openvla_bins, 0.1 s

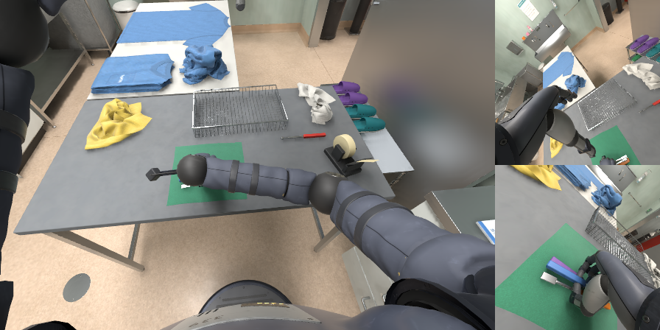R -150 43 691, 0 58 81, -13 -80 58, 3, tips 18 34 106, 18 58 108, 7 45 63, -10 43 56, -22 41 51. L -18 -323 387, 0 58 81, 10 81 -58, 96, tips 15 12 123, 21 -106 124, 4 -106 125, -13 -107 122, -28 -104 102. Base. Head -6 54. Camera 1436, 0 -58 -81

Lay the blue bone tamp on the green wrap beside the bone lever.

128 128 128 128 128 128 7 128 126 129 127 130 129 128 128 128 128 128 128 128 128 128 128 128 128 128 128 128 255 128 128 128 128 128 128 128 128 128 128 128 128 128 128 128 128 128 128 128 128
